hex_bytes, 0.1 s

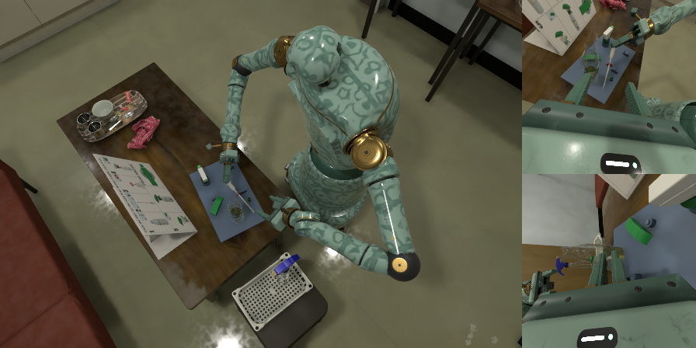R -199 1254 609, -10 33 -94, -40 85 34, 11. L -26 1134 443, -63 57 53, 65 0 76, 62. Base. Camera 1866, -4 89 45, 100 4 0

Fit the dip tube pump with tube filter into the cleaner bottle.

8027BE8037C98057C7FFF8008008008008008006EC800800800
